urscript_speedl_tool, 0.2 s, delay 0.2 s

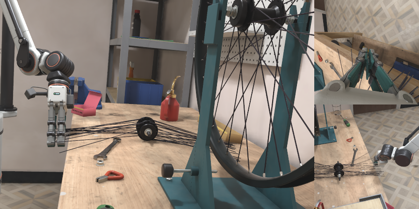R -269 279 945, 16 83 -53, -12 55 82, 5. Camera 275, 1 15 99, 100 -10 0

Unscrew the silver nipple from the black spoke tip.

speedl(in_tool([-0.001, 0.001, -0.001, 0.00, 0.00, 0.00]), a=5)
rq_move(212)
